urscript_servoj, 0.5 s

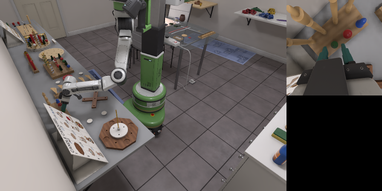R joints -32 51 90 83 -49 -61 -4, 816 -219 836, 27 -32 -91, -76 -65 0, 46. Torso joints 520. Base. Camera 1280 728 1718, -65 -39 -66, -52 86 1
servoj([-0.5647, 0.8818, 1.5777, 1.4524, -0.8570, -1.0701, -0.0617])
rq_move(131)
set_torso([0.520])
set_base([0.000, 0.000, 0.0000])

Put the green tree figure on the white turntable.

servoj([-0.4947, 0.8454, 1.5541, 1.3123, -0.8544, -0.9909, -0.0063])
rq_move(239)
set_base([0.000, 0.000, 0.0005])
